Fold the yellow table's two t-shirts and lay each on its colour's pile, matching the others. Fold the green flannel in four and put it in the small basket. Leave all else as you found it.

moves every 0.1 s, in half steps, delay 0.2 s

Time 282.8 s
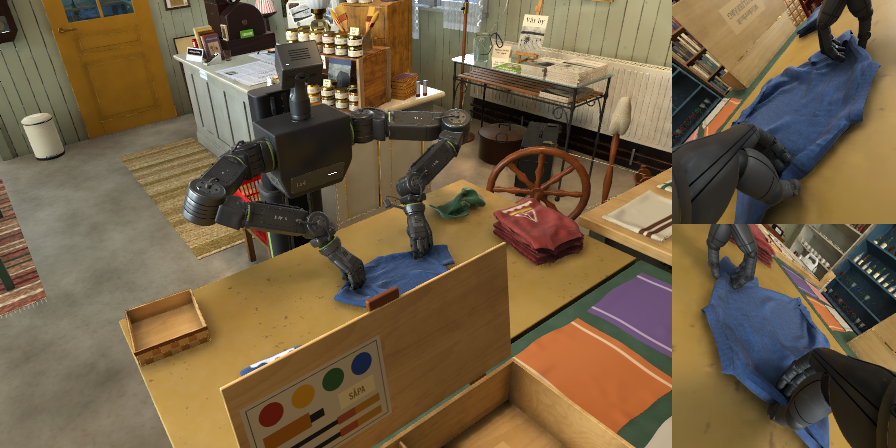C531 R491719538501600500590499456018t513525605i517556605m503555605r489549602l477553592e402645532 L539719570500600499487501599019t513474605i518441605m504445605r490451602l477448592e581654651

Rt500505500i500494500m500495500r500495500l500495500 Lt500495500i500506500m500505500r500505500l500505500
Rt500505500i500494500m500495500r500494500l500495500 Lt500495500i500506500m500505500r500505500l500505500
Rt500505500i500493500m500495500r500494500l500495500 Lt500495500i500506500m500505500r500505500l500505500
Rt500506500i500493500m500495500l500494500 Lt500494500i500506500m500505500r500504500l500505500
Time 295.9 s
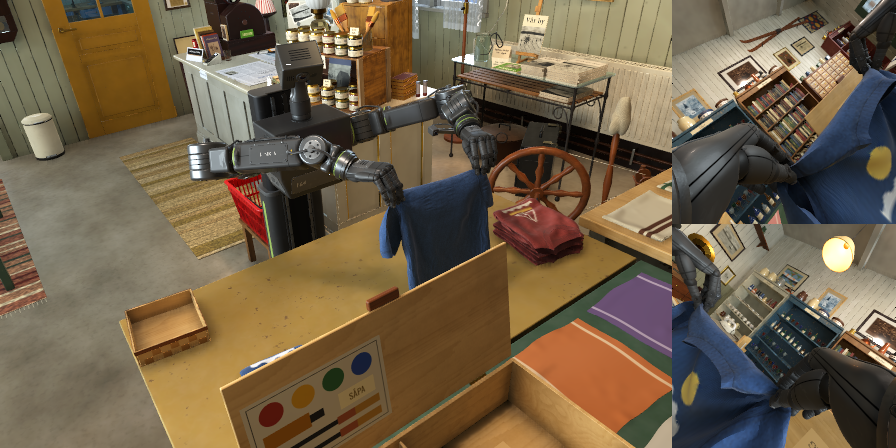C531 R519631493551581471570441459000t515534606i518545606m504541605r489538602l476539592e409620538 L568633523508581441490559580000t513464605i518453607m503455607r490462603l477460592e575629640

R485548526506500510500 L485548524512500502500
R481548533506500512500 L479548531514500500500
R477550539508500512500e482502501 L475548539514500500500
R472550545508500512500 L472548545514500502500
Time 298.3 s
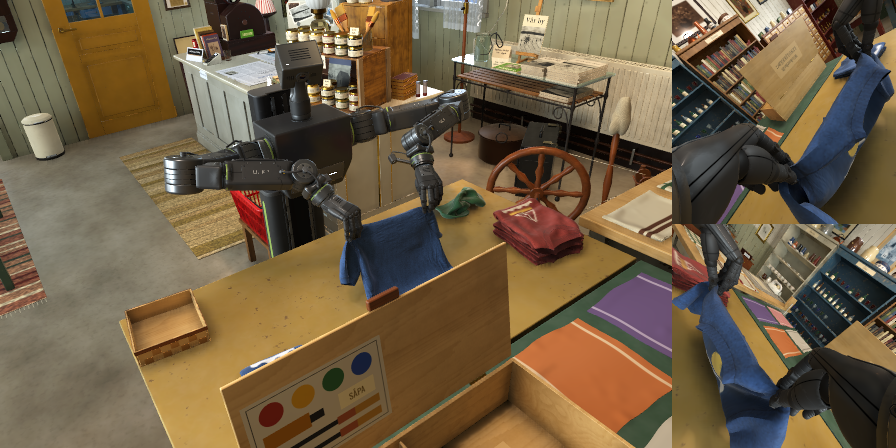C531 R495676532519598489584478450000t515535606i518546607m504541604r489538602l476539592e392628538 L544677562503597478487523597000t513464605i518453607m503455607r490462603l477460592e581638659

hold
hold
hold
hold
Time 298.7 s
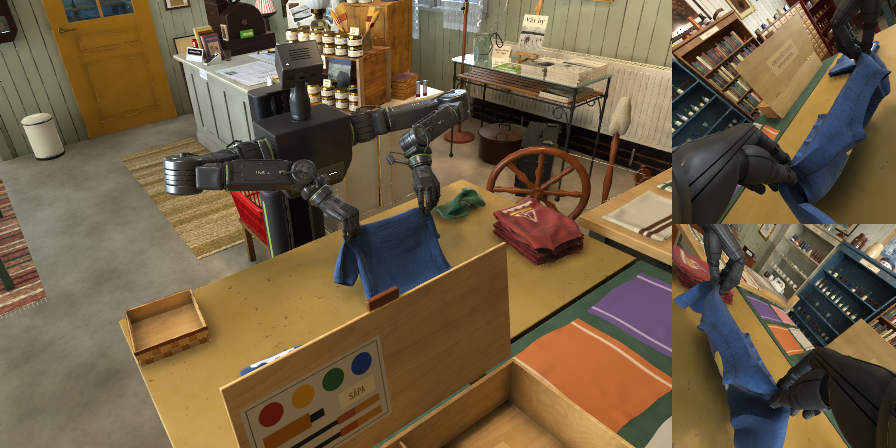C531 R493678535517598490584480450000t515535606i518546607m504541604r489538602l476539592e392628538 L543679565503598480487520597000t513464605i518453607m503455607r490462603l477460592e581639659

hold
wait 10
R498498500 L498498500 B499501500
R498498494e502494502 L498498496 B497502500
R500498490 L500498490 B495503500
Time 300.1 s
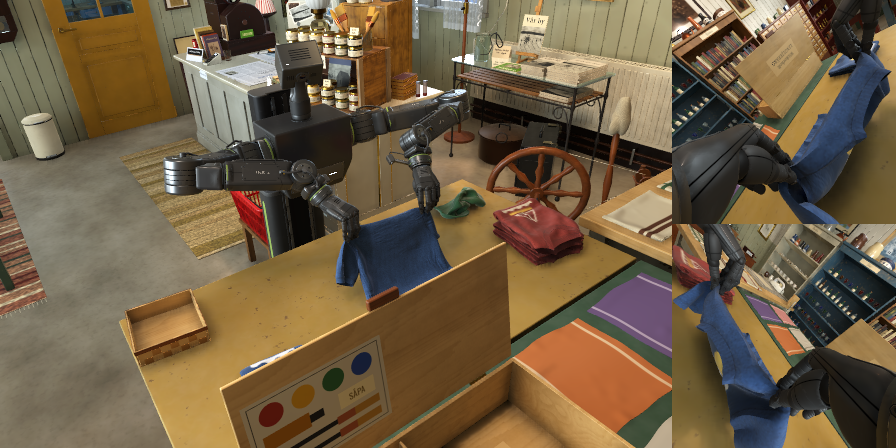C531 R493678535517598490584480450000t515535606i518546607m504541604r489538602l476539592e392628538 L543679565503598481487520597000t513464605i518453607m503455607r490462603l477460592e581639659

R500498486 L500498486 B493504499
R499500480 L501498480 B492505499
R499500474 L499500476 B490506499
R501498470500498500500 L501500470 B489507500
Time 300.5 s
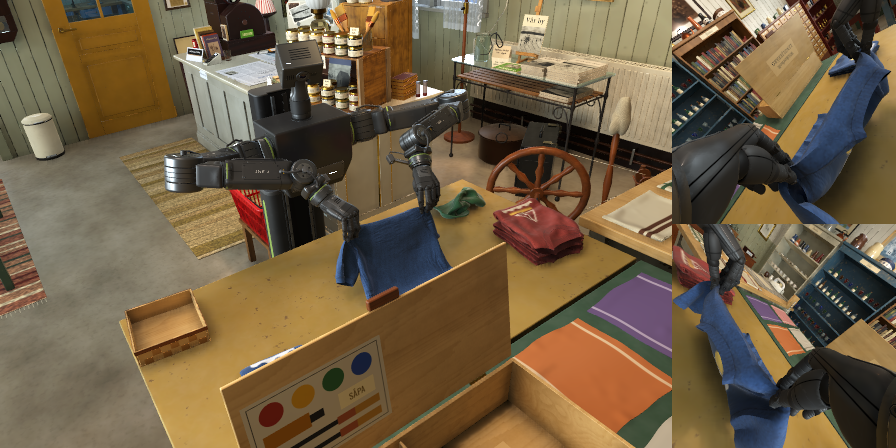C531 R493678535517598490584480450000t515535606i518546607m504541604r489538602l476539592e391628541 L543679565503598481487520597000t513464605i518453607m503455607r490462603l477460592e581638660

R501498468 L499498468 B488508500
R501498466 L501498468 B487508499
R501498464 L501498468 B487508499
R499498466 L499498468 B488508499
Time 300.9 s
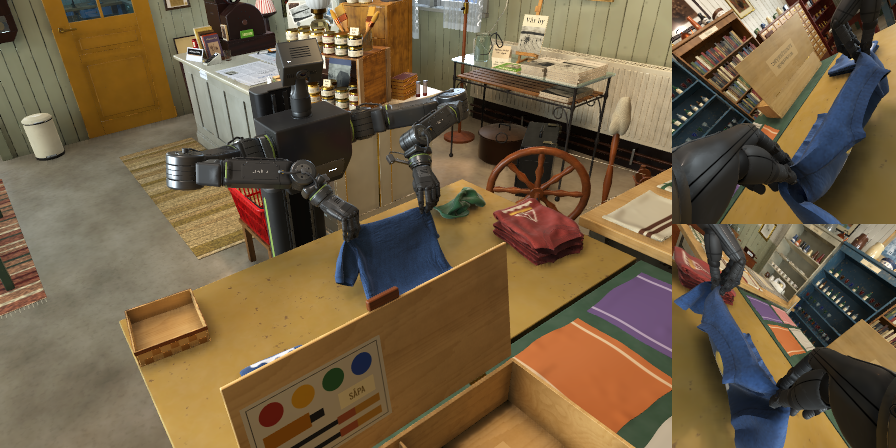C531 R493678536517598490585480451000t515535606i518546607m504541604r489538602l476539592e391628546 L543679565503598481487519597000t513464605i518453607m503455607r490462603l477460592e581638660

R499498468 L499498468498498500500 B489507499
R501500470 L501500470 B490506499
R499500474 L501498474 B491506500
R499500480 L499498480 B493505500
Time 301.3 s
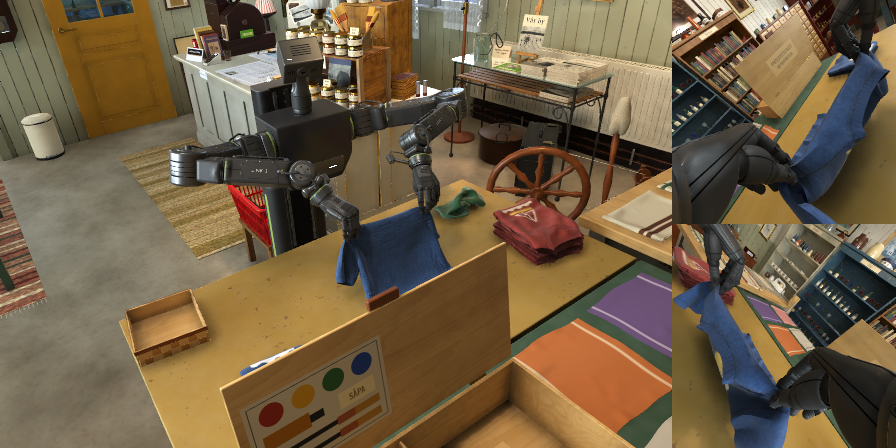C531 R493678536517598490585480451000t515535606i518546607m504541604r489538602l476539592e391629553 L543679565502598481487520597000t513464605i518453607m503455607r490462603l477460592e580638661

R500498486 L500498486 B495503500
R500498492 B496502500
hold
R498498500 L498498500
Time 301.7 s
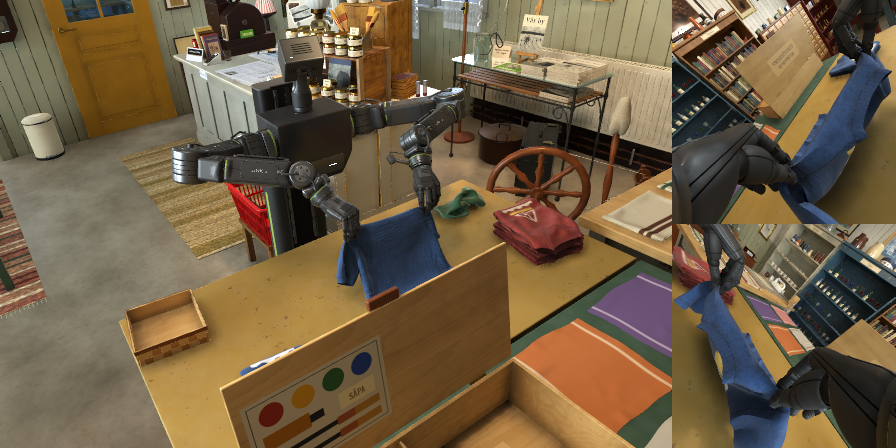C531 R493678535517598490585480451000t515535606i518546607m504541604r489538602l476539592e391630556 L543679565503598480487520597000t513464605i518453607m503455607r490462603l477460592e579638661

Le498492498
hold
hold
hold
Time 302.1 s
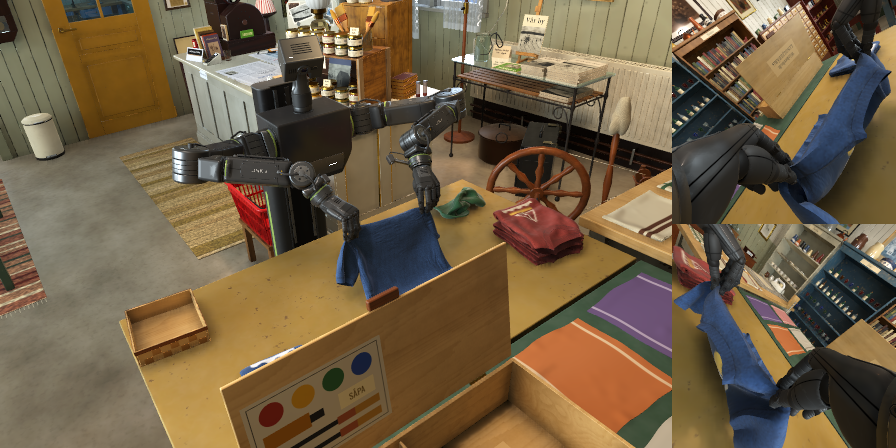C531 R493678535517598490585480450000t515535606i518546607m504541604r489538602l476539592e391630557 L543679565503598480487520597000t513464605i518453607m503455607r490462603l477460592e579637661

R496504512500500502500 L496504510502500500500
R491512518 L493512518
R489518526502500504500 L491516524504502500500
R489520528502500504500 L489518528504502500500
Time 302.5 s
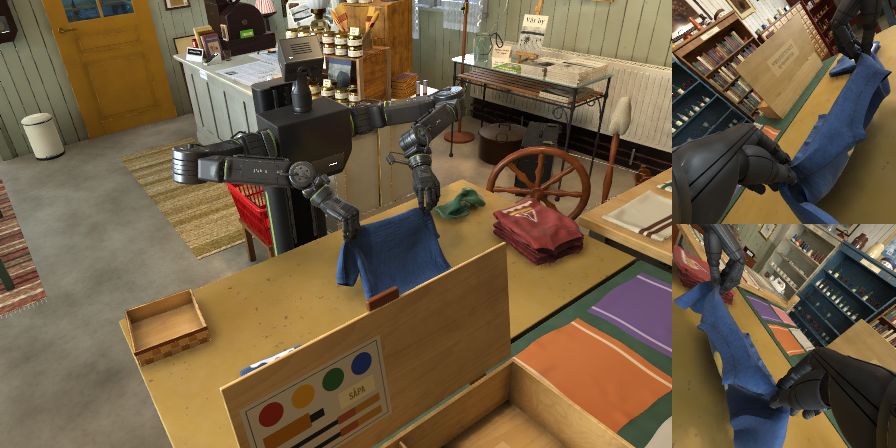C531 R493678535517598490585480451000t515535606i518546607m504541604r489538602l476539592e391630557 L543679565503598480487520597000t513464605i518453607m503455607r490462603l477460592e579637661

R489520530504500504500 L489520528506502500500
R489522530504500506500 L489522530506502500500
R489524532504500506500 L489522530506504502500
R489526534504500506500 L489524532506504502500
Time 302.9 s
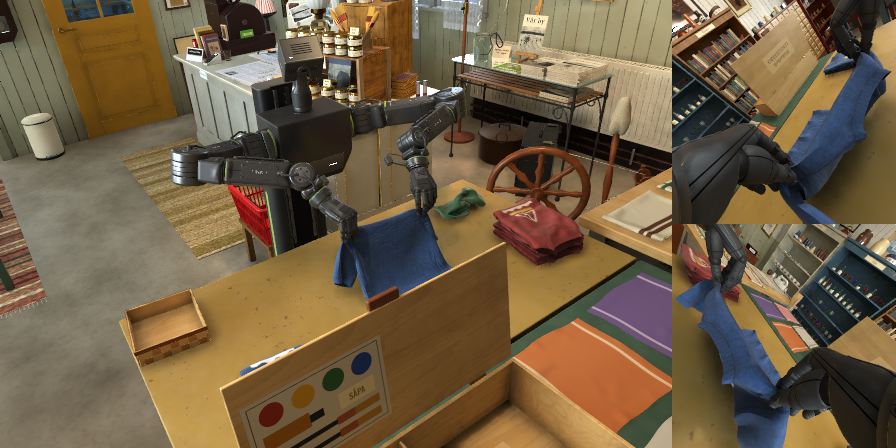C531 R492681539515598491585482450000t515535606i518546607m504541604r489538602l476539592e390631557 L541682569502598482488518598000t513464605i518453607m503455607r490462603l477460592e579638663

R489526538504500506500 L489526534508504500500
R487528538504500506500 L489528536508502500500
R487530540504500506500 L489530538508502500500
R487532540504500506500e506506496 L489532538508502500500
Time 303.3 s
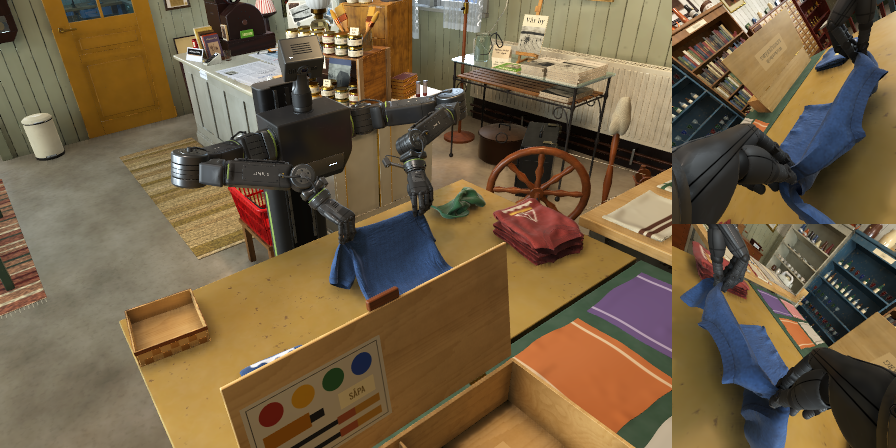C531 R489686545511599494585487450000t515535606i518546607m504541604r489538602l476539592e390632557 L539687575501599487490514599000t513464605i518453607m503455607r490462603l477460592e580640666

R489534542504500508500e510504494 L489534540508502500500
R491534542504498508500e514504494 L489534540508502502500
R493534542504498506500e516504495 L489534542508502502500
R491534540504500506500e518508495 L491534540508502500500
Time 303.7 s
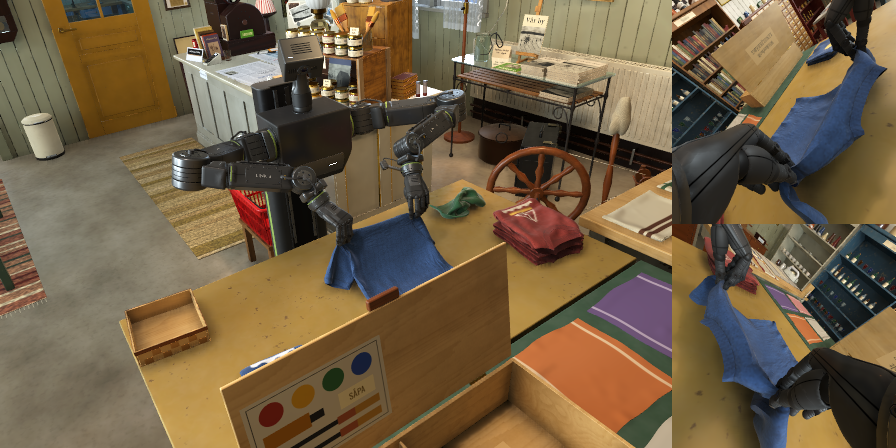C531 R487692552507600496586492449000t515535606i518546607m504541604r489538602l476539592e390633556 L538693581501600491491509599000t513464605i518453607m503455607r490462603l477460592e581642668

R491534540504500506500 L491534538508502500500
R493534538504500506500 L491532536508502500500
R493532536504500506500 L493532534508502500500
R493532532m500490495 L493532532e502506510
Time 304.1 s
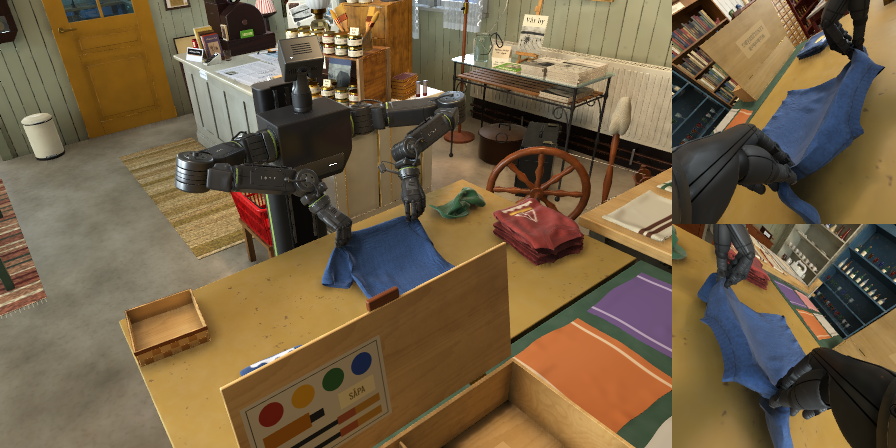C531 R486699560503600498586496450000t515535606i518546607m504541604r489538602l476539592e393635555 L536699588500600496492504600000t513464605i518453607m503455607r490462603l477460592e582645671

R493530530502500504500 L493530530504500500500
R493530528 L493528526
R493528526m499489494 L495526524
R493528524 L495526522
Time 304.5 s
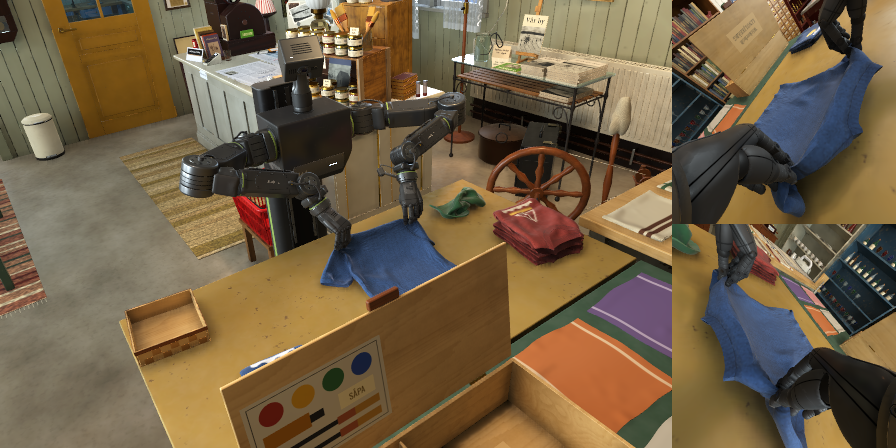C531 R485705565500600500586500449000t515535606i518546607m505542605r489538602l476539592e396637554 L535705594500600499493501600000t513464605i518453607m503455607r490462603l477460592e582646674

R493526522 L493526522
R493524520 L493524518
R496516514 L496514512
L498506506
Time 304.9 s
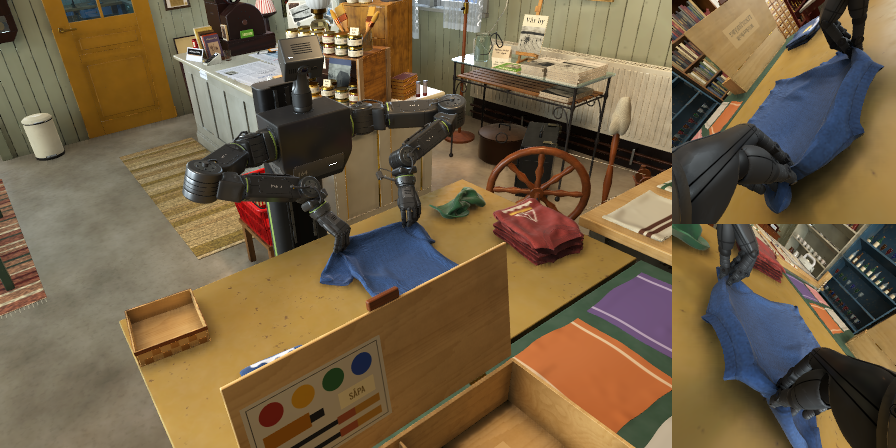C531 R484710570500600500586500450000t515535606i518546607m504540604r489538602l476539592e398641553 L534710598500600500493500600000t513464605i518453607m503455607r490462603l477460592e583649676

hold
hold
hold
R498504502 L500504502
R498510502 L498510502
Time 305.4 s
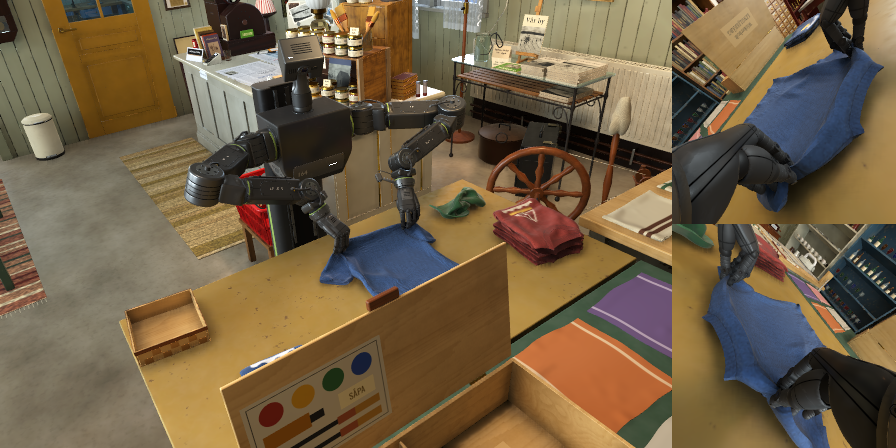C531 R483712571500600500586500450000t515535606i518546607m504540604r489538602l476539592e398642552 L534712599500600500493500600000t513464605i518453607m503455607r490462603l477460592e583650677

R496516502 L498516504
R496518502 L498518504
R496518502 L498518504
R496516502 L498516504
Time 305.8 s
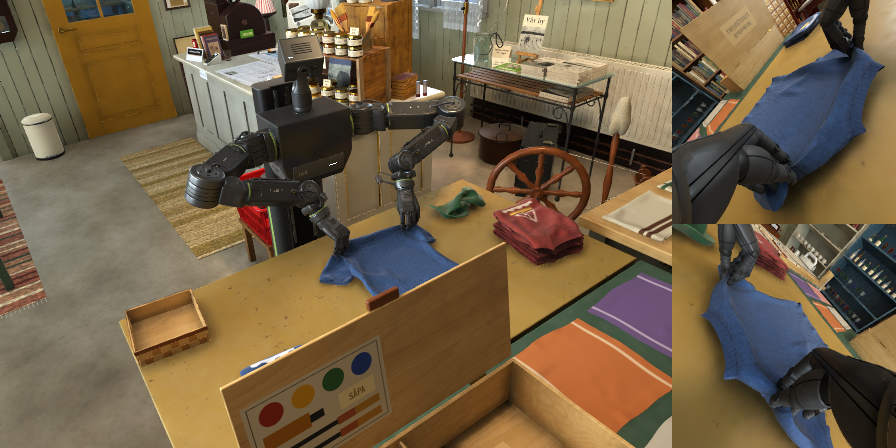C531 R483714571499600500586501450000t515535606i518546607m504540604r489538602l476539592e398644552 L534714600500600500493500600000t513464605i518453607m503455607r490462603l477460592e583651676

R498510502 L498510502
hold
hold
hold
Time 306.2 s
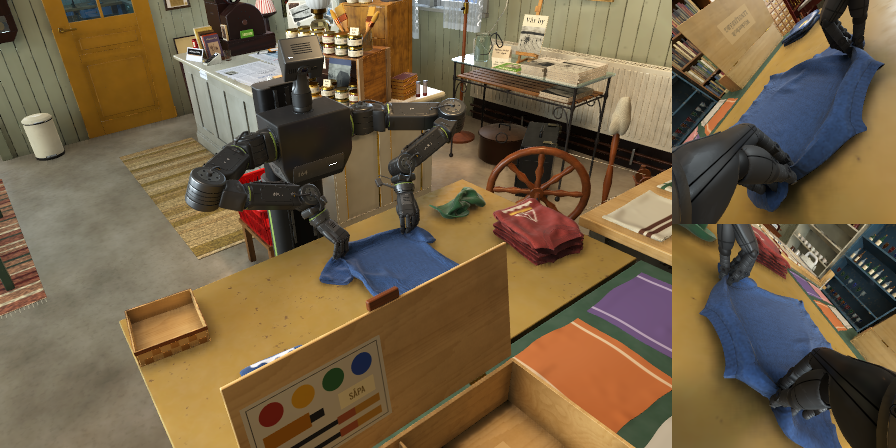C531 R483717571500600500586500450000t515535606i518546607m504540604r489538602l476539592e398646552 L533717600500600500493500600000t513464605i518453607m503455607r490462603l477460592e583653676

Rt504544472i496472486m501491495r500501500l500501500 Lt507456472m502514492
Rt502531484i498483492m500500498r499508501l498505501 Lt504469484i499516492m501506495r499493501l498494501
Rt499504496i499504499m500512500r498519501l497517502 Lt501495496i500496498m501489499r499484501l497482502
Rt498479499i499519499m499526501r498528501l500526500 Lt498523500i499484500m501476502r498472501l499476501
Rt498473499i500518499m501524501r501519500 Lt497527500i497481499m501480501r500481499l502479499
Rt499474500i500517499m501517501r502508499 Lt498528500i497484499m501486500r502491498
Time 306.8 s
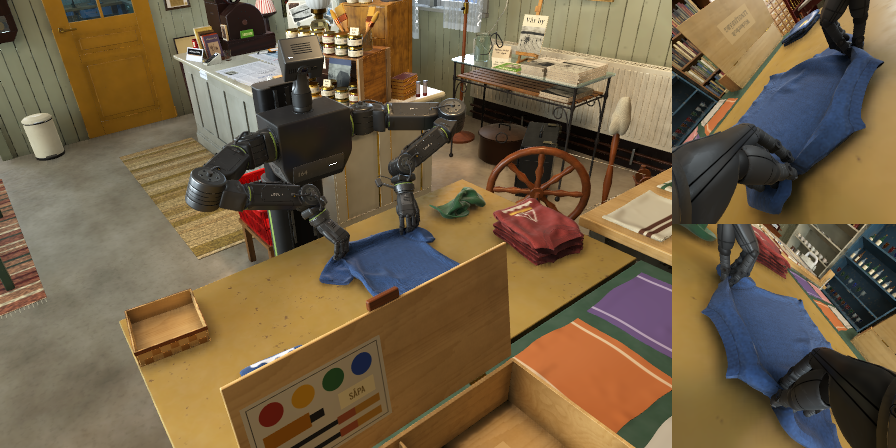C531 R483717571500600500586501450000t514537605i518549607m503544604r488546603l474546593e399646552 L533717600500600500493500600000t515461605i522450606m503455604r489455603l475453593e583653676

Rt500489499i500507499m501506500r502505498l502506499 Lt499512499i498494499r501495499l502494498
Rt500497500 Li499499500m500497500
hold
Rt500501500r500501500
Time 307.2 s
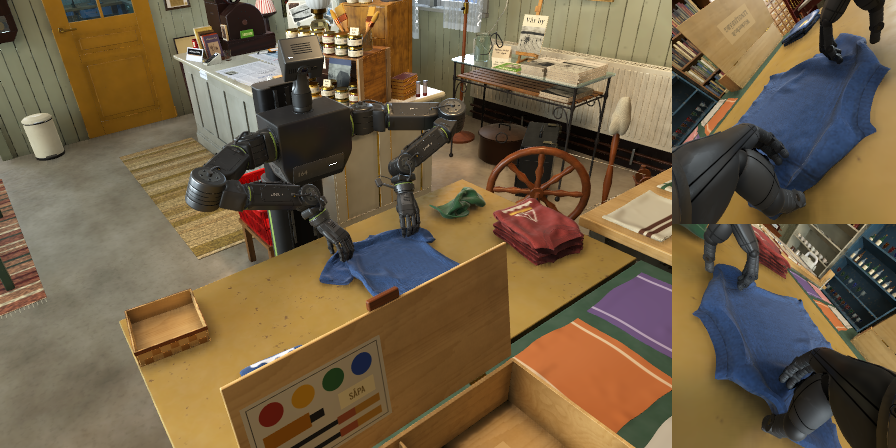C531 R483717571500600500586500450045t513511604i517568605m504568605r489565603l476567592e399646552 L533717600500600500493500600045t512489604i517431605m504433605r490435602l477432592e583653676

Ri500499500
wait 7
R498482500e498484502 L500482502
R498464500e494472504 L500464502
R498452498e490466506 L500452502
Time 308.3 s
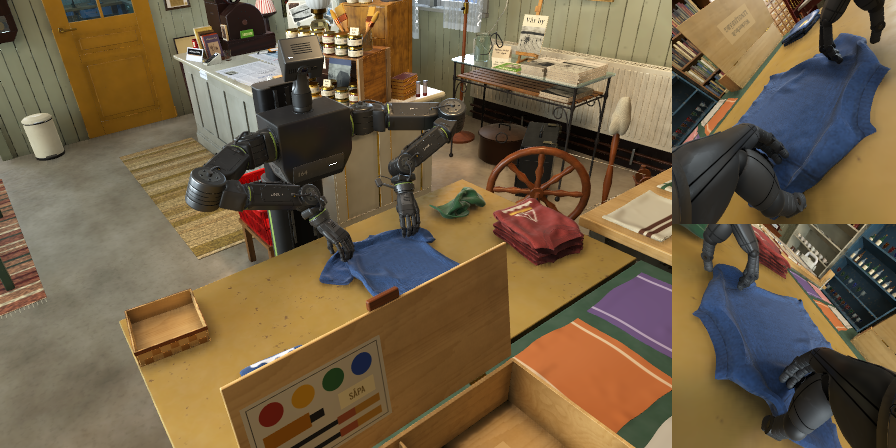C531 R483717571500600500586501450044t513511604i517567605m504568605r490568602l477569592e399646552 L533717600500600500493500600045t512490604i517432606m504432605r489433603l477431591e583653676

R498450498e490464508 L500450502
R498452496 L502452502
R496456494 L504458500500502500500
R496462490 L508462498500504500500
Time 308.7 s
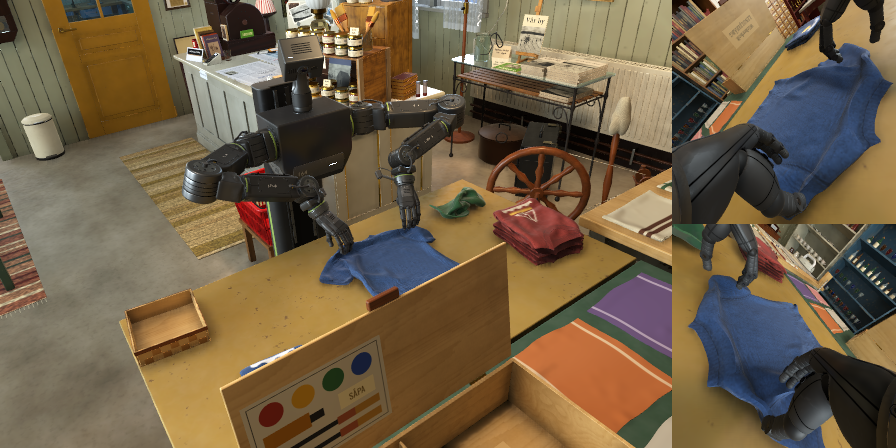C531 R482709571500600500586500450044t513511604i517567605m504568605r490568602l477569592e397641553 L534709600500600500493500600045t512490604i517432606m504432605r489433603l477431591e583649678

R494468486500498498500 L510466498500506500500
R493470480500496498500 L514470496500508500500
R491470474500496500500 L516470493500508500500
R487470464500496500500 L520470489500510500500
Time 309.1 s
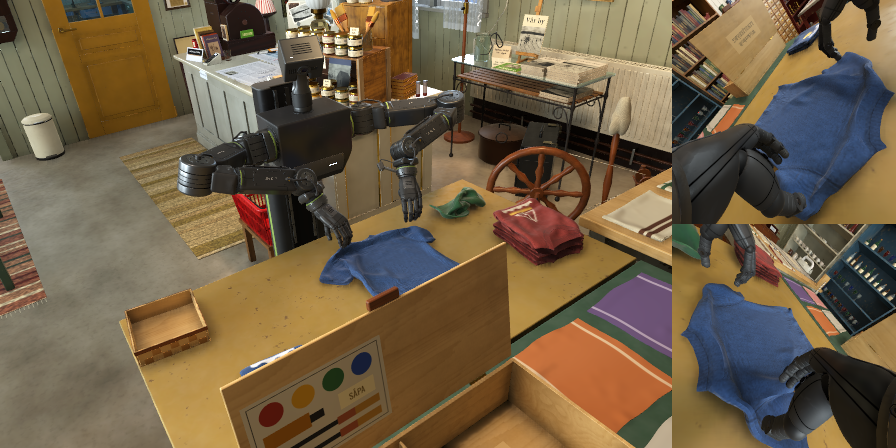C531 R482702569500600500587500450044t513511604i517567605m504568605r490568602l477569592e394636554 L535702599500600500495500600045t512490604i517432606m504432605r489433603l477431591e583646680

R485472457500496500500 L526472487500510500500e498482510
R482474449498496500500 L533472483500510500500
R480474445498496500500 L537474481498508500500
R478476437500496500500 L539478477500508500500
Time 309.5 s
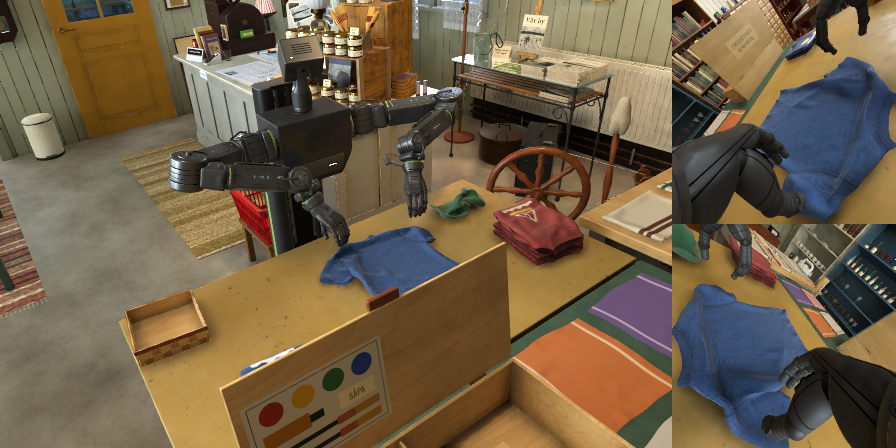C531 R480697562500600500588500453044t513511604i517567605m504568605r490568602l477569592e388635557 L540697597500600500501500600045t512490604i517432606m504432605r489433603l477431591e582644682

R476480433500496500500e469498515 L543480475500510500500
R474484431500496500500 L545482475500510500500
R474484431 L545484473498508500500
R474488431498496500500 L545488475498506498500
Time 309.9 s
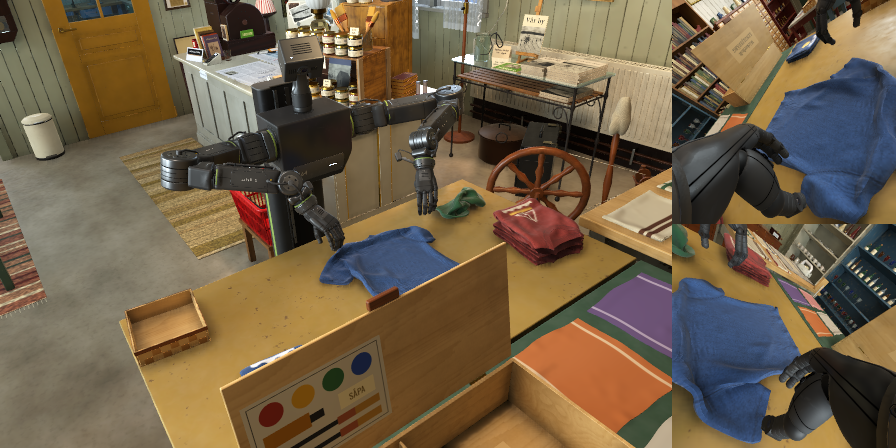C531 R476694552500600500589500455044t513511604i517567605m504568605r490568602l477569592e381635560 L546694593500600500506500600045t512490604i517432606m504432605r489433603l477431591e582642683

R476490431 L545490475500506498500
R476494433 L543494475500506500500
R476494435500498500500 L543496475500506500500
R478496437 L541496475500506500500
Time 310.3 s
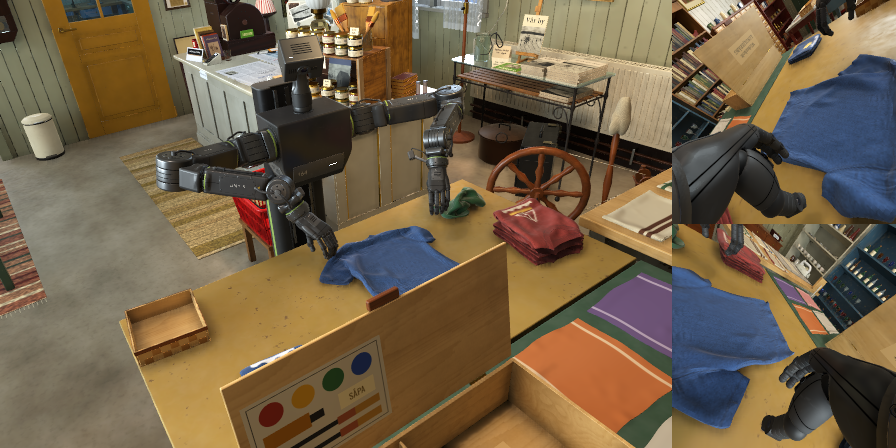C531 R471691538500600500590500457044t513511604i517567605m504568605r490568602l477569592e378636562 L555691588500600500512500599045t512490604i517432606m504432605r489433603l477431591e582642682

R480496441500498500500 L539496479498506498500
R485496459 L526496487
hold
R496498496 L502500500500500500500
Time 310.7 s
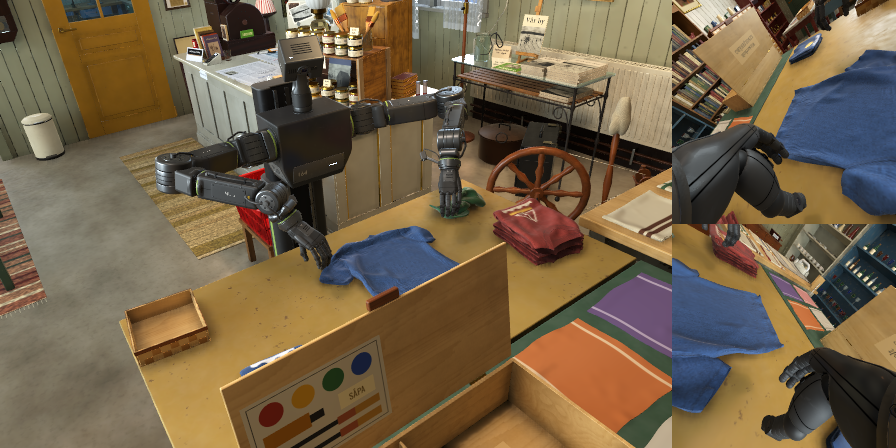C531 R468691528500600500591500458044t513511604i517567605m504568605r490568602l477569592e377637562 L562691584500600500515500599045t512490604i517432606m504432605r489433603l477431591e582642679

hold
hold
R513500516498494500500t500497500i500503500m500502500r500502500l500503500e514490494 L502500494500498500500t500502501i500498500m500498500r500497500l500497500
R529500529500490500500 L506500488500494500500
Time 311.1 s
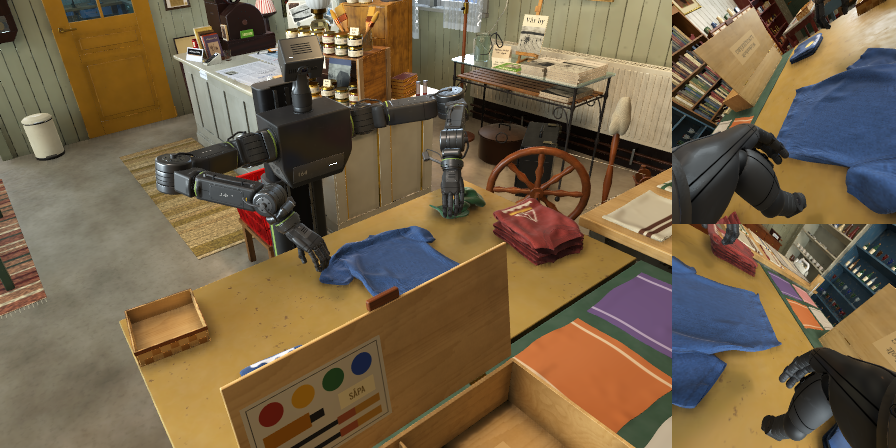C531 R467691525500600500591500458044t513511604i517567605m504568605r490568602l477569592e377638562 L563691583500600500516500599045t512490604i517432606m504432605r489433603l477431591e582642679

R539498539500488500500r500502500 L509500484500492500500t501501500m500498500
R543500543500488500500 L509500482500490500500
R544500546500486500500 L509500480500490500500
R544500546500486500500 L509502478500490500500
